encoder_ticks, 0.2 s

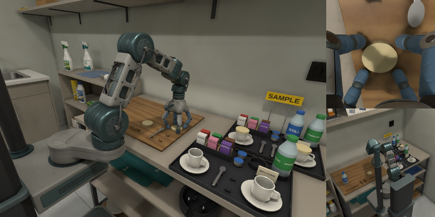R joints 65 -58 22 103 0 55 -49, 514 -198 890, 0 0 -100, 75 66 0, 70, tips 0 -44 158, 44 0 158, 0 44 157, -44 0 157. Torso joints 547. Base. Camera -165 -596 1319, 75 54 -39, 59 -80 3
2788,1387,2303,3219,2051,2672,1496,70,0,-44,158,44,0,158,0,44,157,-44,0,157,547,0,0,2048

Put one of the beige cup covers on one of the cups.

2788,1387,2302,3220,2052,2672,1496,68,0,-42,158,42,0,158,0,42,157,-42,0,157,547,0,0,2048
